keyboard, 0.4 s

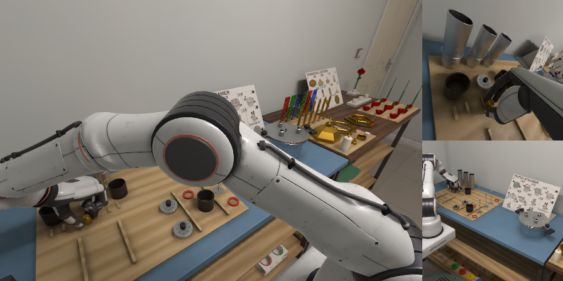R -380 534 430, 0 100 1, 25 -1 97, 20, tips 21 47 177, 33 87 178, 9 89 178, -14 57 94, -30 56 84. Base. Camera 571, 1 50 86, 100 -2 0

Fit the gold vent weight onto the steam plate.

> x6 thumb 0 0 -1 index 0 -2 -1 middle 0 -6 0
